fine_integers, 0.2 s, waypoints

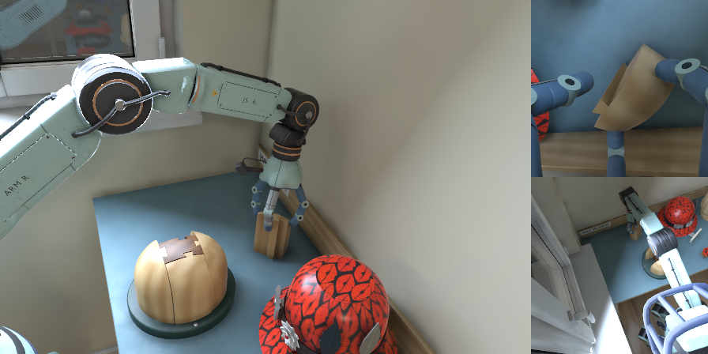R 446 -349 108, -25 -4 -97, 96 13 -25, 67, tips 0 -34 144, 42 19 146, -41 18 146. Base. Camera -171 -589 685, 75 33 -57, 45 -89 9
44614,-34923,10830,-19497,-22334,2860,6685,0,-3410,14444,4167,1864,14613,-4059,1828,14621,0,0,0

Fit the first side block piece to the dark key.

44372,-34686,16481,-19488,-22353,2668,5224,0,-3390,14440,2679,1512,14348,-2537,1485,14351,21,-15,1
